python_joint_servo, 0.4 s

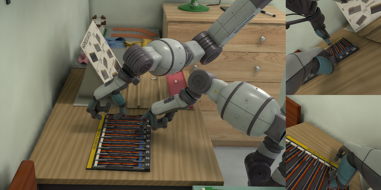R joints 47 13 -52 89 7 -80 53, 705 61 44, -5 1 -100, 100 -4 -5, 24, tips 24 28 133, 25 88 135, 9 55 93. L joints 11 26 -31 121 -3 -72 38, 511 109 17, 6 -1 -100, -100 4 -6, 0, tips 44 -96 117, 39 -131 152, 7 -50 81. Torso joints 543. Base. Camera 594 1237 697, -1 -91 -42, -100 0 3
right.servo_j([0.820, 0.218, -0.910, 1.554, 0.126, -1.397, 0.930])
right.gripper.move(0.024)
right.move_thumb(0.024, 0.028, 0.133)
right.move_index(0.025, 0.088, 0.135)
right.move_middle(0.009, 0.055, 0.093)
left.servo_j([0.183, 0.451, -0.533, 2.114, -0.045, -1.253, 0.669])
left.gripper.move(0.000)
left.move_thumb(0.044, -0.096, 0.117)
left.move_index(0.039, -0.131, 0.152)
left.move_middle(0.007, -0.050, 0.081)
torso.move(0.543)
base.move(0.000, 0.000, 0.000)

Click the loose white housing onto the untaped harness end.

right.servo_j([0.697, 0.315, -0.854, 1.761, -0.001, -1.597, 1.160])
right.gripper.move(0.017)
right.move_thumb(0.024, 0.032, 0.133)
right.move_index(0.025, 0.083, 0.135)
left.servo_j([0.225, 0.431, -0.541, 2.192, -0.006, -1.439, 0.642])
left.move_index(0.036, -0.111, 0.155)
left.move_middle(0.007, -0.050, 0.080)
